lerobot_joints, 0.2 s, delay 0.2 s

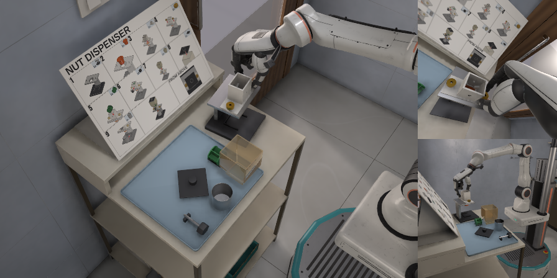R joints -3 -1 103 -16 48 -8, 636 48 162, 0 0 -100, 100 0 0, 13, tips 23 42 176, 22 90 178, 10 63 99, -14 59 88, -31 58 79. Torso joints 325. Camera 114 838 1138, 38 -45 -81, -76 -65 0
{"j1.pos": -3.4, "j2.pos": -0.9, "j3.pos": 102.7, "j4.pos": -15.8, "j5.pos": 48.3, "j6.pos": -7.5, "grip.pos": 10, "thumb_x.pos": 23.0, "thumb_y.pos": 42.1, "thumb_z.pos": 176.1, "index_x.pos": 22.0, "index_y.pos": 89.5, "index_z.pos": 178.4, "middle_x.pos": 9.6, "middle_y.pos": 63.3, "middle_z.pos": 99.0, "ring_x.pos": -13.8, "ring_y.pos": 58.6, "ring_z.pos": 88.0, "little_x.pos": -30.8, "little_y.pos": 58.2, "little_z.pos": 78.9, "t1.pos": 325.2}

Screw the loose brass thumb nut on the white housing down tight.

{"j1.pos": -3.5, "j2.pos": -0.9, "j3.pos": 102.6, "j4.pos": -15.8, "j5.pos": 48.4, "j6.pos": -7.6, "grip.pos": 0, "thumb_x.pos": 3.3, "thumb_y.pos": 51.4, "thumb_z.pos": 176.5, "index_x.pos": 40.2, "index_y.pos": 80.7, "index_z.pos": 178.9, "middle_x.pos": 9.6, "middle_y.pos": 63.2, "middle_z.pos": 98.5, "ring_x.pos": -13.8, "ring_y.pos": 58.6, "ring_z.pos": 87.4, "little_x.pos": -30.5, "little_y.pos": 58.2, "little_z.pos": 78.9, "t1.pos": 325.2}
